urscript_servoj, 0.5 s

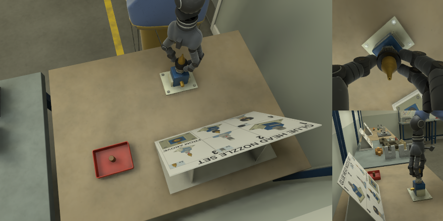R joints 129 23 -101 132 -69 30 144, 499 1 141, 0 0 -100, 55 84 1, 36, tips 0 -30 176, 15 29 178, -15 29 178. Torso joints 518. Camera 941 -115 763, -38 6 -92, 10 99 2
servoj([2.2590, 0.4068, -1.7667, 2.2989, -1.2000, 0.5151, 2.5049])
rq_move(194)
set_thumb([0.000, -0.030, 0.176])
set_index([0.015, 0.029, 0.178])
set_middle([-0.015, 0.029, 0.178])
set_torso([0.518])

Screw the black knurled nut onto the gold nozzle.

servoj([2.2464, 0.4096, -1.7517, 2.2992, -1.2150, 0.5144, 2.8232])
rq_move(185)
set_thumb([0.000, -0.033, 0.176])
set_index([0.015, 0.033, 0.178])
set_middle([-0.015, 0.033, 0.178])
